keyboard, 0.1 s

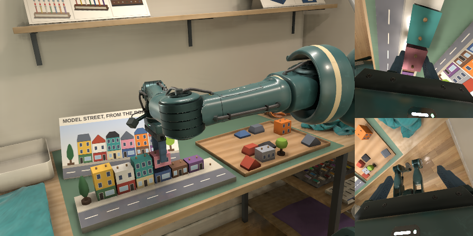R 722 192 1034, -12 99 -1, 99 12 4, 110. L -85 408 839, -1 100 0, -43 0 90, 43. Base. Camera 1290, -2 32 95, 100 7 0

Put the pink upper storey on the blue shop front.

L> a1 f4 x10
